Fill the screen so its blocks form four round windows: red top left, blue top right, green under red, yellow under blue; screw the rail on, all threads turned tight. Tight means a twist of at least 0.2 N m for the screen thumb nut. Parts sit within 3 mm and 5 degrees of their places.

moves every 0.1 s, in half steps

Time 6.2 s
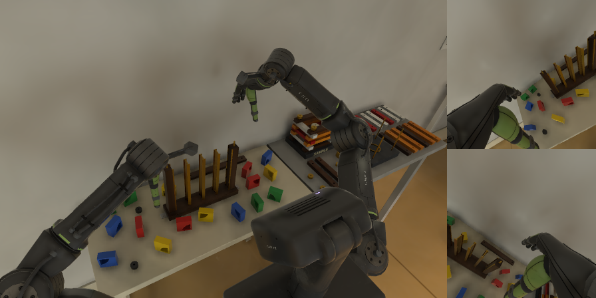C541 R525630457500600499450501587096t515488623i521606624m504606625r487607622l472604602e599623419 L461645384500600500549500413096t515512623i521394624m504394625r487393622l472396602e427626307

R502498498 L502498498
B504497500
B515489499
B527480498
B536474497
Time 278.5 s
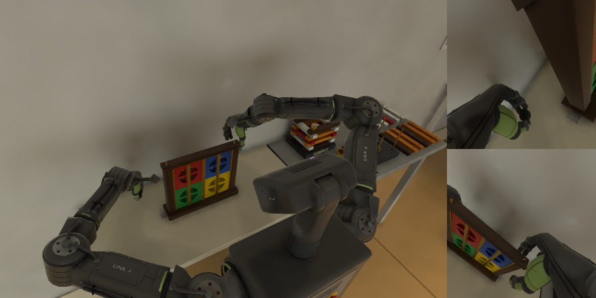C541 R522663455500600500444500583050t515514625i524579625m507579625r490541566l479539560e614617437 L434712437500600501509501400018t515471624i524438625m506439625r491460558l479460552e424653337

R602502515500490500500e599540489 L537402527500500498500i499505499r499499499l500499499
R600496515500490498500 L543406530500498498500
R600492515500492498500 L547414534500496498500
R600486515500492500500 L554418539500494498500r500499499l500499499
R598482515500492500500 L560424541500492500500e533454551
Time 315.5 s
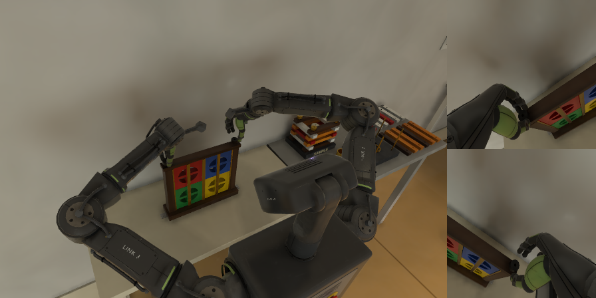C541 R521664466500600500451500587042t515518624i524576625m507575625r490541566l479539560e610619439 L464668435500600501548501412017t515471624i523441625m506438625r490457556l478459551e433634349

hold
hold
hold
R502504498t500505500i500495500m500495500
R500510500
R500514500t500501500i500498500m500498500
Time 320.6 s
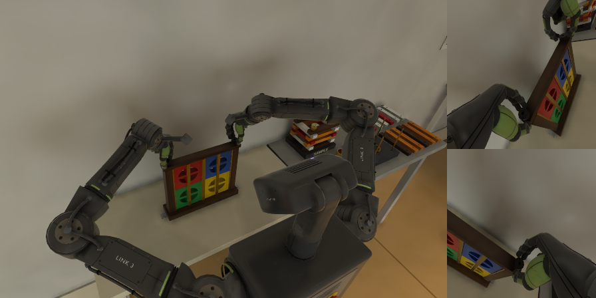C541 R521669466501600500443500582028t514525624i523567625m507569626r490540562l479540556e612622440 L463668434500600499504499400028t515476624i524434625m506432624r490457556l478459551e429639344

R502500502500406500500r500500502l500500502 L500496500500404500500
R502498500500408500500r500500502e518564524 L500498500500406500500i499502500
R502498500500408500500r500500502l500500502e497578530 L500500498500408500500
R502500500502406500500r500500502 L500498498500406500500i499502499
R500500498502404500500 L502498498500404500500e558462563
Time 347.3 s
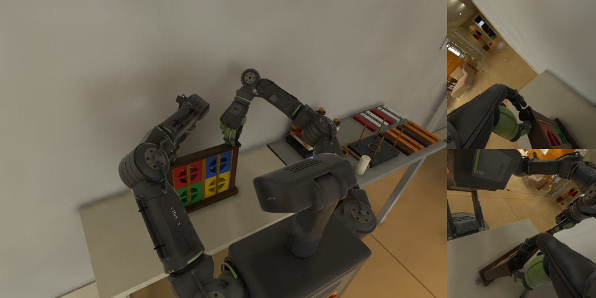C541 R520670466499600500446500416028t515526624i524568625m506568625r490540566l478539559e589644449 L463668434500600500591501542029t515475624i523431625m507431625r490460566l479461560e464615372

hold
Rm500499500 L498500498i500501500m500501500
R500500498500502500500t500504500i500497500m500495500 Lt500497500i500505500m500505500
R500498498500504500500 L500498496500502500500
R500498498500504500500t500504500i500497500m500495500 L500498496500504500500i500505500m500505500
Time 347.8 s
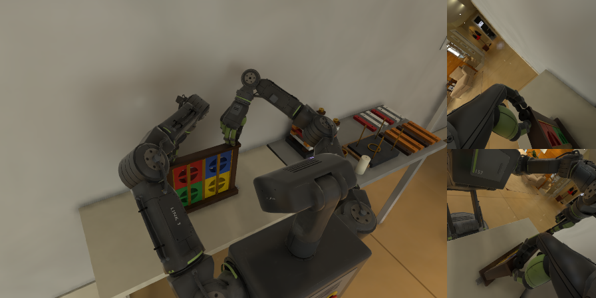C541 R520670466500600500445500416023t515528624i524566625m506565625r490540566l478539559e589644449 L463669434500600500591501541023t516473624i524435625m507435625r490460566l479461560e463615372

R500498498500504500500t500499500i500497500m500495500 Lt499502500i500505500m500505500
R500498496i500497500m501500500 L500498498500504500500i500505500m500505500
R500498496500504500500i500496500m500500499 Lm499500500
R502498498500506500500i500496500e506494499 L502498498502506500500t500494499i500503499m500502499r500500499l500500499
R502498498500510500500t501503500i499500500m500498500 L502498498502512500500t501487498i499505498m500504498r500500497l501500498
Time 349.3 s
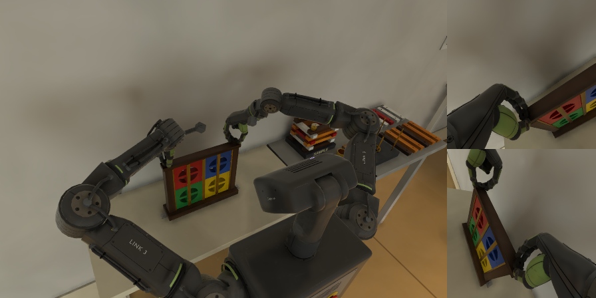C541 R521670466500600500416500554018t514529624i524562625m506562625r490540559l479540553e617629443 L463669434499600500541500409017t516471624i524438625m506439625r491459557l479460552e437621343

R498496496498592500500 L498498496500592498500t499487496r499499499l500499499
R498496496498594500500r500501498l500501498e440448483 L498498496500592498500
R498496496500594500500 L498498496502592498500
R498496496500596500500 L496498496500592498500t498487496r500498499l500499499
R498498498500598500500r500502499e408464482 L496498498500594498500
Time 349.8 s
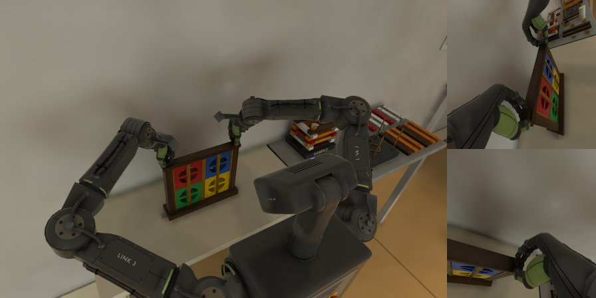C541 R521670466499600500489500599018t514529624i524562625m507562625r490541556l478541551e601617438 L463669434499600500456500410017t516470624i524438626m505439625r490458556l478459551e430636343

R498498498500600498500e399464473 L496498498500600498500
R498498498498606498500 L496498498500604498500
R498496498498608500500e400500479 L498498498498606500500
R498498498500604500500 L498498498498604500500
R500498498500570500500 L498498498498572498500t497489496m501508496
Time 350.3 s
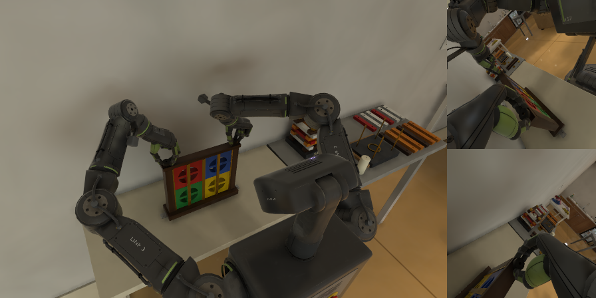C541 R521670466500600501576500565018t513529624i524561625m507562625r490543556l478541551e576614433 L463669434500600501401500486017t516470623i524437626m505438625r490457556l478458550e438643363

R500496498498530500500t505516495i499495498m499491496
L500498496498506500500
hold
Rt504514496i499496499m500493497 Lt498491498i499509497m500508497
R498498498500496498500t501506499i500498500m500497499 L498498498498496500500t500496499i499504499m500503499
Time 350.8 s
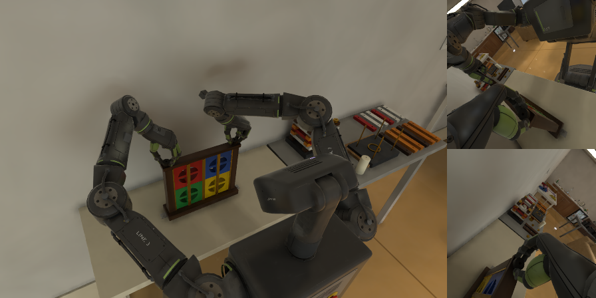C541 R521670466500600500584500555018t514529624i524562625m506562625r490543556l478541551e573615433 L463669434501600501400501499017t515470623i524438626m507437625r490457556l478458550e441643367

R498498498500492500500t500499500i500501500m500501500 L498498498498492500500t501500500i500499500m500499500
R500498500498484500500t500497500i500502500m500503500 L498498498498482500500t501502500i499497500m500497500
R500498498498472500500t500496500i500504500m500504500 L498498498498470500500t500504500i500497500m500497500e482498474
R500498498498446500500i500503500m500503500 L500498498498444500500t500503500
R502498496500418500500t500499500i500502500m500503500r500499501l500499501e567486508 L502498498498416500500t500500499e459492427
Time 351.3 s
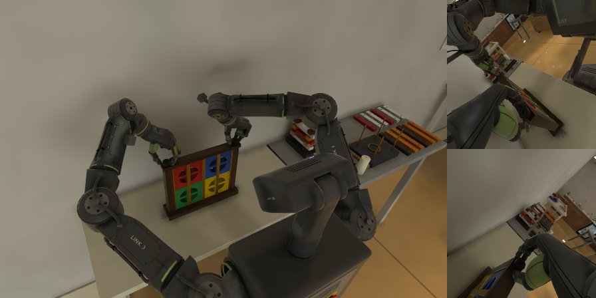C541 R520670467500600500567500574026t513525624i524566625m506566625r490543556l478541551e579613434 L462669435500600500404500474025t515473623i524433626m507433625r490457556l478458550e436643360

R504498496500404500500t501500500i500502500r500499502 L504498496498404500500t500499500
R504496496500402500500r500498506l500499504 L504496496500400498500
R502498498500402500500i500502500r500499504l501499504e588518518 L502498500500402498500i499501499e484468435
R502500500500404500500r500497504l501499506 L502498500500404498500
R502498500502406500500r500498503 L504498500500406500500
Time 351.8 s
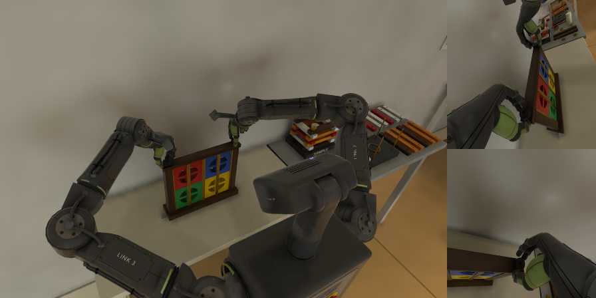C541 R520670466500600500481501598028t514525624i524568625m506568625r490540561l479540556e603616438 L462669434500600500463500407025t515473623i524433625m507433626r490457556l478458550e430635342

R504498500502408500500t501500500r500499503l500499504 L504498500500406500500
R504498500500406500500l500500502e560548517 L504498500500404500500e527444506
R502498500500406500500r500500502 L502498500500404500500
R502498500500408500500r500500502 L502496500500406500500t500501500i500498500m500499499r500502504l500502504e543446536
R500500500500410500500r500501501e505576530 L502498500500408500500
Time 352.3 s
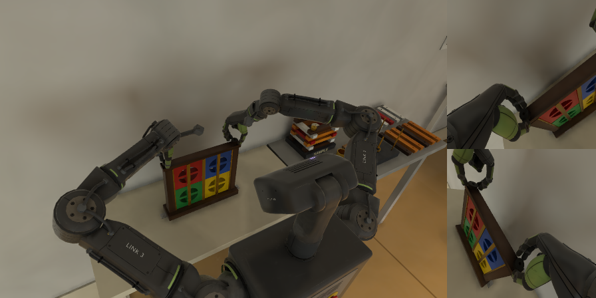C541 R520670466501600500412501547028t515525624i524568625m506568625r491539565l478539559e617630443 L463669434500600500549500413025t515473624i524433625m507433625r490457556l478459551e437621344

R500498500500408500500r500501501 L500498498498408500500m500499500
R504502502500404498500 L500498500498404500500r500500502e562466565
R500498498502402500500 L502498498500400500500t500501501r500500502l501501502
R500498496502400500500 L502498498500400500500
R500498498502400500500 L500500498498400498500r500500502l501500502e565500570
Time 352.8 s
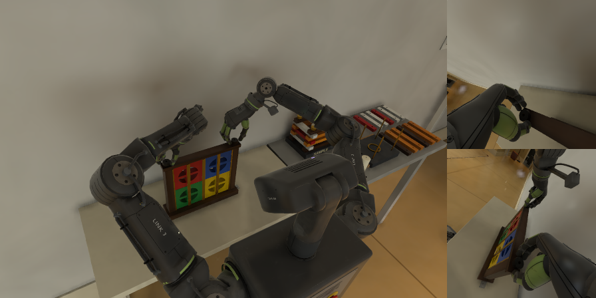C541 R521670466500600500409500459028t515525624i524568625m506568625r491540566l479539559e606643449 L463668434499600501599501486028t515475624i524431625m507432625r490459561l478461556e453613361

R498500498502400500500 L500500498498400498500r500500502l500500502
R498498496502416500500e407494496 L502498496500416500500r500500502
R499498494502456498500 L502498496500456500500r500500502l500500502
R501496494502488498500
Lr500501502
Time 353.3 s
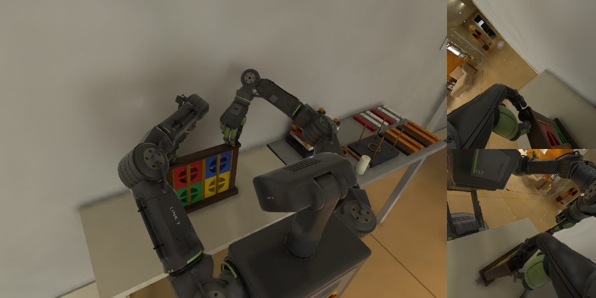C541 R520670466500600500446500416028t515525624i524568625m506568625r491540566l479539559e589643449 L463669434500600500591500542028t515475624i524431625m507432625r490459564l478461558e463615372

R500498498500500500500 Ll501500501
hold
L498500498
Rt500504500i500496500m500495500 Lt500495500i500504500m500505500
R502498496502502500500 L500498496500502500500
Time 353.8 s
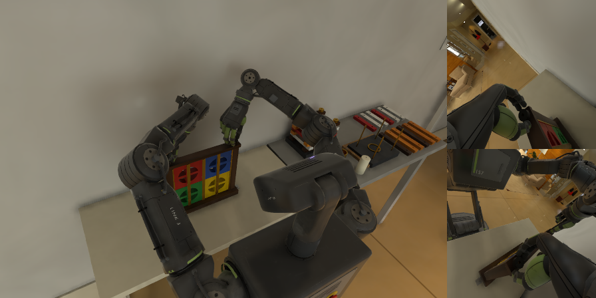C541 R520670466500600499446499416027t515525624i524568625m506567625r491540566l479539559e589643449 L463669434500600500591500542026t515474624i524432625m507433625r490460566l479461559e463616372

R502496498502504500500t500504500i500496500m500495500 Lt500498500i500504500m500505500
R500496498500504500500t500504500i500496500m500495500 L500498496500502500500t500501500i500504500m500505500
Rt500504500i500501500m501500500 L500498498500504500500i500504500m500501500
R500498498500504500500t500501500i499499500m500499500 L500498498500504500500i500504500
R502498498500506500500t500507498i499496499m500497498r499500499l500500499 L500498498500504500500i500504500
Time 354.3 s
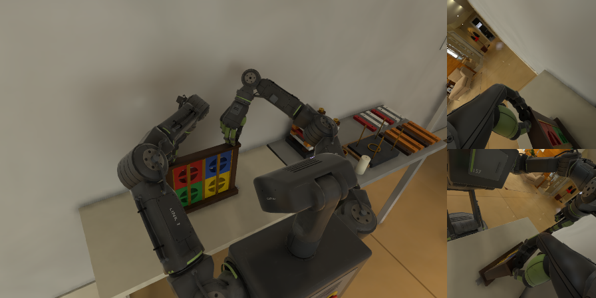C541 R520670467500600500443500418020t515529625i524566625m506564626r491540566l479539559e590643449 L463669434500600500592500539021t515474625i524438625m507437626r490460566l479461559e463615372

R502498496500506500500t501513496i499492498m499492497r500500497l501500497 L502498498500506500500t500497499i500501500m500501499
R500498496500516500500t502516495i499491497m500491496 L502498498500516500500t500492498i499502499m499504499
R500498498500538500500r500500497 L502498498502540500500t501488497i499504498m499505498r500500497l500500497
R502498498500562500500t502516495i499492498m500492497r500500497l501500498e566496500 L500498496502564500500t501486497i499506498m499507498e468486459
R502496496500586500500l500500498 L500498496500586500500t500488497r500500497
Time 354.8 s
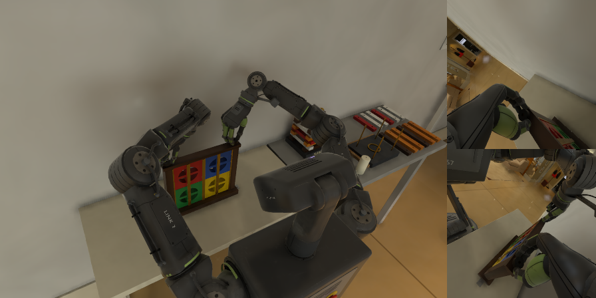C541 R520670467501600500422500438017t515531624i524564625m507562625r490540562l479539556e599643450 L463669435500600500599500510018t516472624i524439625m506438625r490460563l479461557e458613366

R502496496500600502500r500500497l500500498 L500498496500600500500t500487497i499506498m500506498r500500497l501499498
R500498496500604502500r500500497l500500498e575476483 L500498496502602500500t499485496i499507498m500507497l501499498e433512428
R498498496500600502500e556454475 L500498496502600500500t499483495i499509497m500508496r500500497l501499498
R500496496500596502500t503516495r500501498l500501498 L498498496500598500500r500500497l500500498
R498496496498594502500 L498498496500594498500l500500498
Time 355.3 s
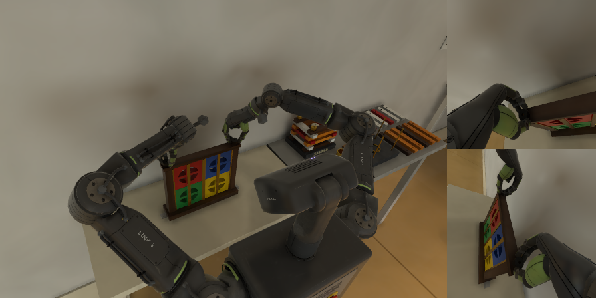C541 R521670467500600500404500527017t514531624i524563625m506562625r491540558l479540553e617634444 L463669434499600500567500425017t516471624i524439625m506438625r490460560l479460554e441618348

R498498496498594500500e490448481 L496498496502592498500r500499497l500500498e449548450
R498498496500594500500t504516495r499501499l500501499 L496498496502592498500
R498498496500592500500 L496498496502592500500
R498498496500592500500e438448485 L496498496502592500500r499499499l500499499
R498498498500594500500t504517495r500501499l500501499 L496498496500592498500
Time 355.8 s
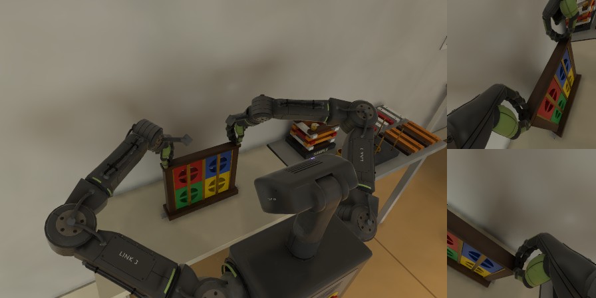C541 R521670466500600500459500591017t514531624i524563625m506561625r490541557l478541552e609621440 L463669434499600500485500401017t516471624i524439625m506438625r490459557l479459552e431632340

R496498498500596500500 L494498499500594498500
R496498498498600498500e404468479 L494498499500598498500i498509497r500498499l500499499
R498498500498604498500e397468469 L494498499500602498500
R498498500500606498500 L496498498500604498500
R498498500500608500500 L496498500500606500500
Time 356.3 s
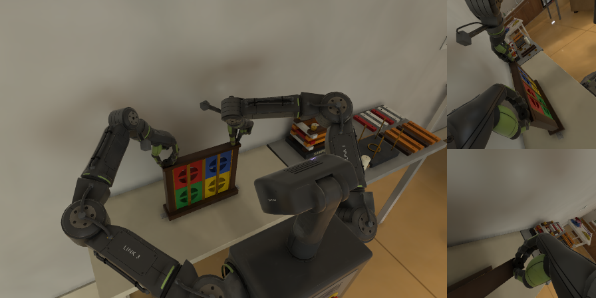C541 R521670466500600500550500586017t514530624i524562625m506561625r490542556l478542551e584613434 L463669434500600500411500454017t516470624i524438625m506437625r490457556l478458551e433642355

R498498500500598500500e414516486 L498498500500598500500t498486496
R498498500500558500500 L498498500500558498500
R498498500498520500500t506517495r500501500
L500498498498502500500
Rt507518495
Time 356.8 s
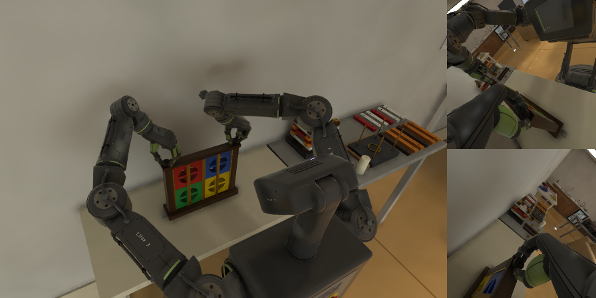C541 R521670466500600500584500555017t513530624i524562625m506561625r490543556l478542551e573615432 L463669434501600501400501499017t515470624i524439625m506437625r490457556l478458550e441643367

Rt505513497i499495499m500495498 L498498500t499490497i498507497m500507497
R498498500500496500500t501504499i500499499m500498499 L498498500500496500500t500497499i500502499m500502499
R498498500500490500500t500499500i500501500m500501500 L498498500500490500500t500501500i500498500m500499500
R500498500500480500500t500497500i500503500m500503500 L498498500498478500500t500503500i500497500m500497500
R500500498500466500500t500496500i500504500m500505500 L500498500498460500500t500504500i500496500m500496500e477494466
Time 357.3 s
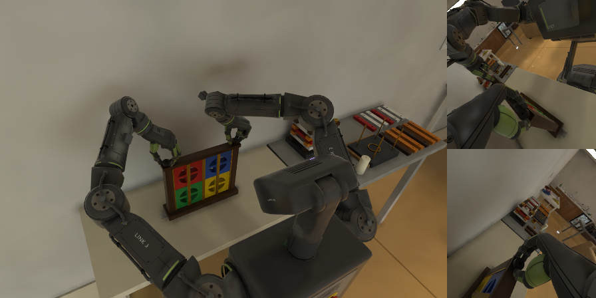C541 R520670466500600501579500561021t513528624i524564625m506563625r490543556l478542551e575614433 L463669434500600500400500491021t515471624i524436625m506434626r490457556l478458550e439643365

R500500498498436498500 L500498500498430500500
R502496496498412498500e571488512 L500498496500406500500
R503494494500404500500t501499500i500501500m500502500r500499502l500499501 L504496496500396500500
R503496494502406500500t501500500r500500504l501497503 L504496496500396500500
R502498500500410500500t501500500r500499504l500499504e582520519 L504498500500402498500e493456442
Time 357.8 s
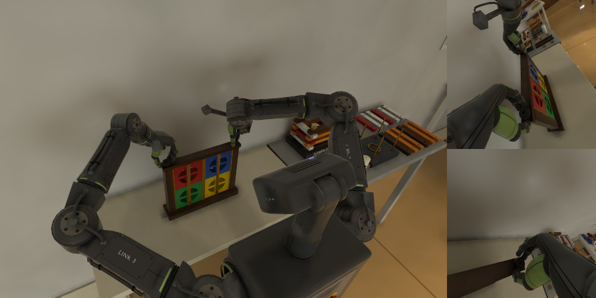C541 R520670466500600500514500599028t514525624i524568625m506568625r490542558l478541552e594613436 L462669434499600500440499420028t515474624i525432625m506431626r490457556l478458550e430639346

R502500502500414500500t501500500r500498507l500499503 L504498502500406498500i500499500
R502500500500414500500l500501504 L502498500500406500500
R502498498500414500500r500499505l501499505e568542516 L502498500500406500500r500501502l500501501e524444496
R504498500500414500500 L504496500500404500500i499500500r500504504l501502505
R504498498500410500500 L504496498500400500500r500501505l500502504
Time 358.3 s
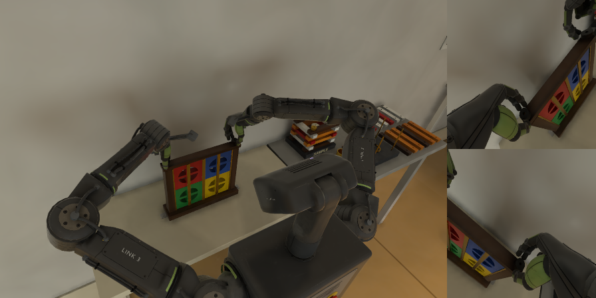C541 R520670466501600500436501577028t515525624i524568625m506568625r490540566l479539559e613623441 L463669434500600500525500403028t515474624i525432625m506431626r490458557l478459552e434624341

R502498500500408500500 L502498500500398500500r500501503l501502506e554444547
R500498502502408500500e510568525 L502498500500400500500r500499504
R502498500502408500500e489576531 L500498500500400500500l501501504
R504500500500406500500 L500498500498398500500r500499503
R500500498500402500500 L502498498498394498500r500500502e577480575
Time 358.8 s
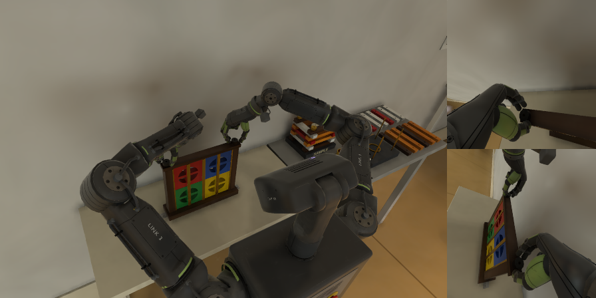C541 R521670466500600500400500500028t515525624i524568625m506568625r490540566l479539559e614641447 L462669434500600501594501465028t515475624i524432625m506431626r490458563l479461559e451612357

R498500498502400500500 L502500496498392498500
R498498496502400500500 L502498496498402500500r500501501e564510568
R498498496502400498500e400500503 L502500496498442500500r500501501
R500498496502410498500 L500498498500482500500
R499496494502448500500 L500498496r500501501
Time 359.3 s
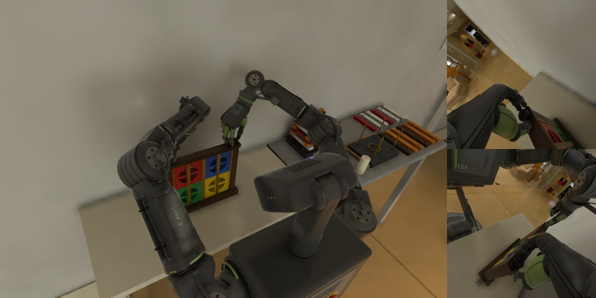C541 R520670467500600499440499420028t515525624i524568625m506568625r490540566l479539559e591644450 L463669435499600500595501531028t515475624i524432625m506431626r490459565l479461559e464612369

R499498494502482500500
hold
R502498500
hold
Rt500505500i500496500m500495500e498492498 Lt500496500i500505500m500506500
